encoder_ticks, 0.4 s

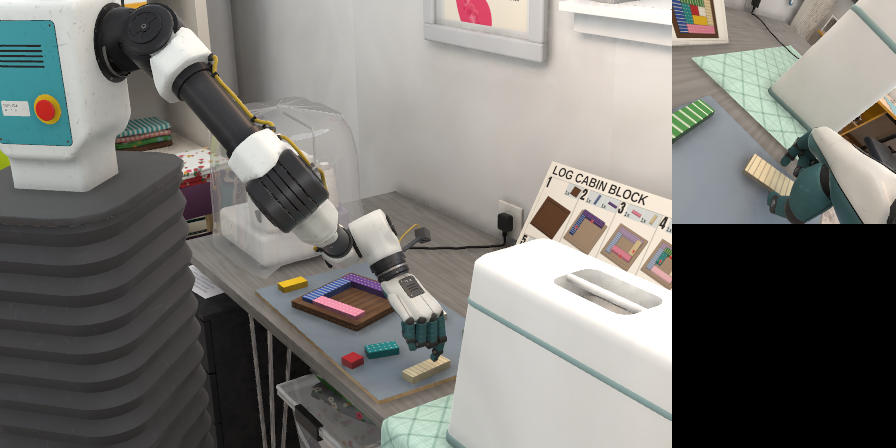R joints -37 47 94 16 -82 139, 110 -577 55, 0 0 -100, -56 -83 0, 22, tips 15 21 124, 16 73 125, 6 44 74, -10 40 66, -21 39 60. Torso joints 448. Base. Camera -1312 -894 841, 89 29 -35, 29 -95 -5
1623,2582,3123,2230,1118,3630,22,15,21,124,16,73,125,6,44,74,-10,40,66,-21,39,60,448,0,0,2048

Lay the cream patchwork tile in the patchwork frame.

1626,2584,3110,2243,1120,3640,23,15,21,124,15,73,125,6,44,75,-10,40,66,-21,39,60,448,0,0,2048
